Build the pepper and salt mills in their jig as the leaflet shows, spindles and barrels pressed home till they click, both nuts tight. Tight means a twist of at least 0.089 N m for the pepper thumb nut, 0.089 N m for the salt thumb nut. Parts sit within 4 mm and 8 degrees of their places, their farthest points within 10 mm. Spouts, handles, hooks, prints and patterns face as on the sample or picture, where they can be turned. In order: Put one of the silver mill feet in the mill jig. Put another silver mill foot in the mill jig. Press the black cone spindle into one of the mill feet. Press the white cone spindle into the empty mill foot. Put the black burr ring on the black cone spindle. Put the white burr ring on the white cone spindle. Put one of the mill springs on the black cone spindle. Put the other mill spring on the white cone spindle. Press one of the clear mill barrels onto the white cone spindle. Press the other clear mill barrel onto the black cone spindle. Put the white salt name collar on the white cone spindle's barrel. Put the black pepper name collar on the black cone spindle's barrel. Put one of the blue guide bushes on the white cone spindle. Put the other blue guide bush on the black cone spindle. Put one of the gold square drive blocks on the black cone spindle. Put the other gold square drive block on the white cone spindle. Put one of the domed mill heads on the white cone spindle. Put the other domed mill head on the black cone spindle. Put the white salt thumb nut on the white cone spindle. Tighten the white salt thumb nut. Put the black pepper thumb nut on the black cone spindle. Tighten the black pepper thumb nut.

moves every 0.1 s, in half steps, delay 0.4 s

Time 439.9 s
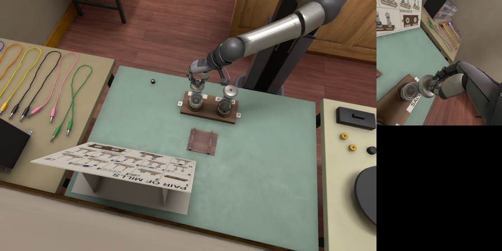C567 R512676374500600500402500522014t515524604i519550605m505552606r492536547e604616397

Rr500499505
Rr500499504
Rr500499504
Rt500501500
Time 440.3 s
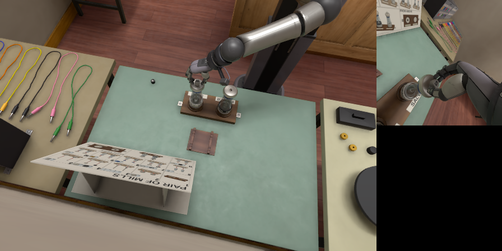C567 R512676374501600500402501522027t514519604i520558605m505559605r492535549e604616397

hold
hold
R500498500500496500500
R496498499500490500500
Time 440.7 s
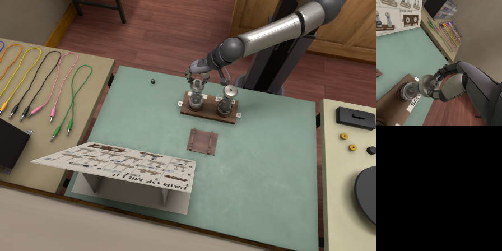C567 R512677374501600500402501522031t513517604i520561605m505560605r492534554e604616397

R490498499500484500500
R488496498500482500500
R489498497500480500500
R489496495499478502500
R487498494499478502500
R487498494500478500500
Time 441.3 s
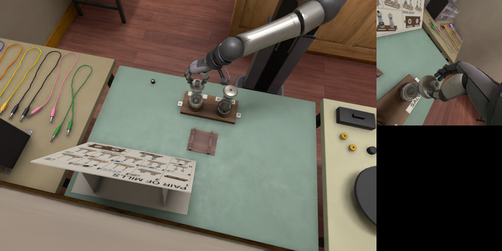C567 R512676373501600500402501518030t513518604i520561605m505560605r492534555e603615397

R485498495500476500500t500504500
R484498497500472500500t500506500
R483498501500466500500t500508500
R484498505500462500500t500510499
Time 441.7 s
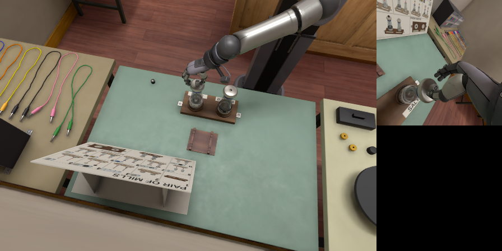C567 R510676372500600500400500506033t512515605i520561605m505560605r492534555e601612398

R486498510500460500500t498513499
R492498514500458500500t496515498
R501500502500512500500t493516498
R501500502500524500500t491516497
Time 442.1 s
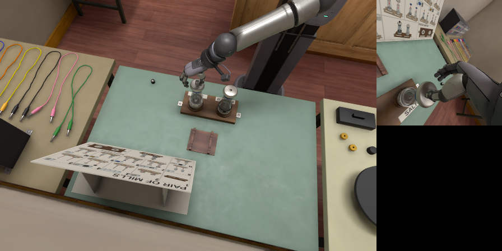C567 R508676371501600501400501491038t514510605i520561605m505560605r492534555e596607400

Rt490516497
Rt488512497
Rt489507498
Rt489503499
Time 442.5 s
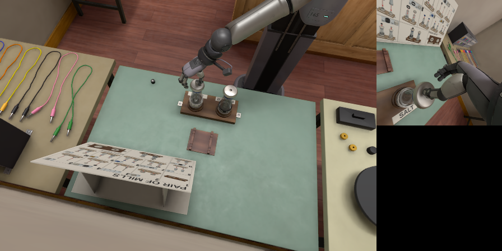C567 R507676371501600500403501474036t522512605i520561605m505560605r492534555e591600404

Rt491498500
R496498499t493493501
R483500487t496490502
R479500481t498488502
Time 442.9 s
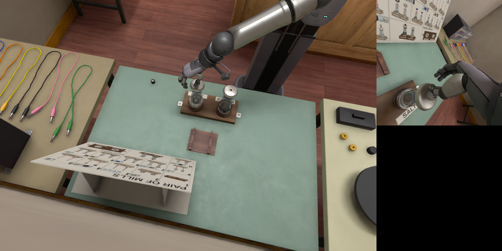C567 R507677371501600500401501485019t514529602i520561605m505560605r492534555e595605401

R487500481t501489502
R505498483t505494501
R524498489t506498501
R537496495t505500501
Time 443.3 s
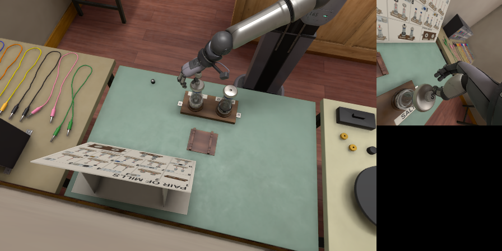C567 R506676371501600501401501485021t506527602i520561605m505560605r492534555e594606401

R543496503t503500500
R542496513
R537498524
R526498531
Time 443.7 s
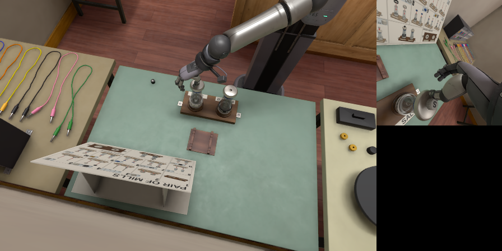C567 R505677368501600501401501486030t509518604i520561605m505560605r492534555e593608400

R514498538
R507498533
R502498521
hold
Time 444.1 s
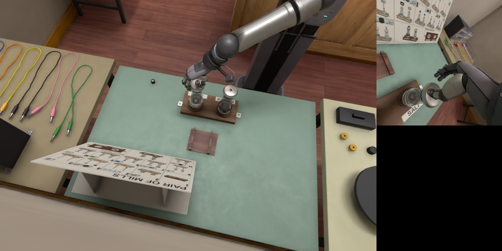C567 R511676369501600501401501485030t512518604i520561605m505560605r492534555e598606400

hold
hold
R501498502500472500500
R501498504500442500500
